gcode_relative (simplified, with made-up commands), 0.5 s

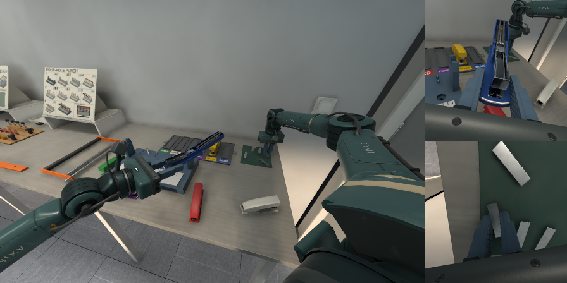R 478 -584 877, -3 1 -100, 48 88 -1, 13. L 440 -102 1047, 25 -95 -20, -97 -25 0, 34. Base. Camera 107 -44 1341, 72 -41 -55, -49 -87 0

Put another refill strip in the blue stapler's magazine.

T1 G91 G1 X-1.4 Y16.2 Z27.5 A0.3 B0.6 C5.5 S7.4
T2 G91 G1 X0.0 Y0.0 Z0.0 A0.0 B0.0 C0.0 S19.6
